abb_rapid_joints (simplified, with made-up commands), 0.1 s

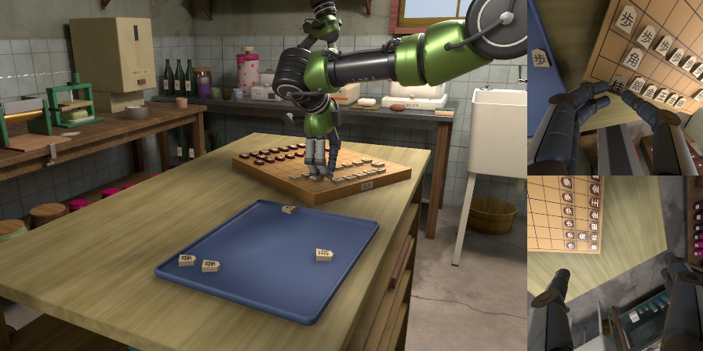R joints -1 55 31 5 -110 7, 745 -199 250, 26 0 -96, 96 -11 26, 126, tips 0 -75 146, 12 74 147, -12 74 147. L joints 3 10 71 51 -88 86, 510 129 72, -7 -19 -98, 4 -98 19, 16, tips 0 17 145, 12 -18 146, -12 -14 146. Torso joints 805. Base. Camera 81 911 349, 58 -75 -31, -79 -61 -1
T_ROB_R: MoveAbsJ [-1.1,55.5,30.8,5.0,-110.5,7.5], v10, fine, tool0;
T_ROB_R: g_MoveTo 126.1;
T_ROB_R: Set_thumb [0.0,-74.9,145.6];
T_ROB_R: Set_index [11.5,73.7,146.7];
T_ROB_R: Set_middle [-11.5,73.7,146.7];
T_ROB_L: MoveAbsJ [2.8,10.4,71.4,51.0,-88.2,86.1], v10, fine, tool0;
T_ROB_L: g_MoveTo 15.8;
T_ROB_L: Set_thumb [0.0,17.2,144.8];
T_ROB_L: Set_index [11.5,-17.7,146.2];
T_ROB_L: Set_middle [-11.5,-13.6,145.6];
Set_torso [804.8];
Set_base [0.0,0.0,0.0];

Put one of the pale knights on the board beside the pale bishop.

T_ROB_R: MoveAbsJ [-1.1,55.5,30.9,5.0,-110.5,7.5], v10, fine, tool0;
T_ROB_L: MoveAbsJ [1.4,10.6,68.5,52.3,-84.9,84.9], v150, fine, tool0;
T_ROB_L: g_MoveTo 12.1;
T_ROB_L: Set_thumb [0.0,14.4,143.9];
T_ROB_L: Set_index [11.5,-14.7,145.2];
T_ROB_L: Set_middle [-11.5,-14.4,145.5];
Set_base [0.0,-0.1,0.0];
